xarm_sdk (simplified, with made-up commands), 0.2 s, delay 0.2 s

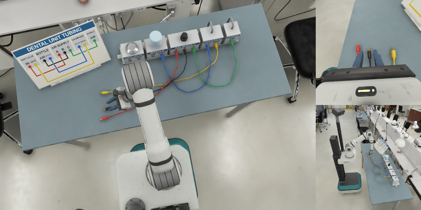R 431 221 60, -12 77 -62, 99 14 -1, 30. Base. Camera 108 18 1367, 21 -3 -98, -16 -99 0
arm.set_servo_cartesian([431.4, 220.7, 60.2, -179.3, -51.4, 97.7])
arm.set_gripper_position(234)
base.move(0.0, 0.0, 0.0)

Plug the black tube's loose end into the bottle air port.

arm.set_servo_cartesian([431.6, 229.9, 34.0, -179.3, -51.4, 98.2])
